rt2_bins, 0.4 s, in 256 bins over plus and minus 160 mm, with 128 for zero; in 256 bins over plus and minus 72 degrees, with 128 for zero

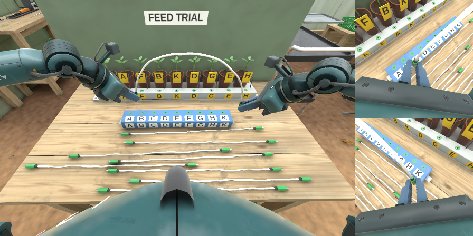R 461 -221 146, 40 45 -80, 77 -63 3, 11. L 487 144 169, 40 -44 -80, -77 -64 -3, 11. Base. Head 0 48. Camera 108 0 481, 67 0 -74, 0 -100 0

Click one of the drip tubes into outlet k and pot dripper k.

0 145 124 125 139 122 100 255 180 77 141 117 122 155 255 128 128 128 128 128
